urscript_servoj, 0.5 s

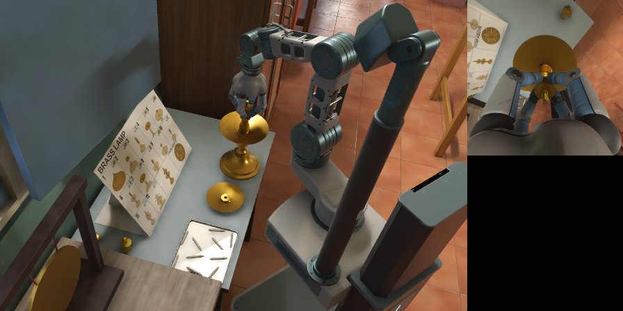R joints 5 -14 -6 124 0 63 158, 500 25 267, 0 0 -100, -86 -51 0, 19, tips 0 -19 157, 19 0 157, 0 19 157, -19 0 157. Torso joints 571. Base. Camera -376 748 1217, 55 -43 -72, -56 -83 7
servoj([0.0940, -0.2414, -0.1115, 2.1582, 0.0001, 1.0931, 2.7593])
rq_move(225)
set_thumb([0.000, -0.019, 0.157])
set_index([0.019, 0.000, 0.157])
set_middle([0.000, 0.019, 0.157])
set_ring([-0.019, 0.000, 0.157])
set_torso([0.571])
set_base([0.000, 0.000, 0.0000])

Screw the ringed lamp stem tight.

servoj([0.1423, -0.3171, -0.1032, 2.1486, 0.0003, 1.0944, 2.4373])
rq_move(213)
set_thumb([0.000, -0.023, 0.157])
set_index([0.023, 0.000, 0.158])
set_middle([0.000, 0.022, 0.157])
set_ring([-0.023, 0.000, 0.158])
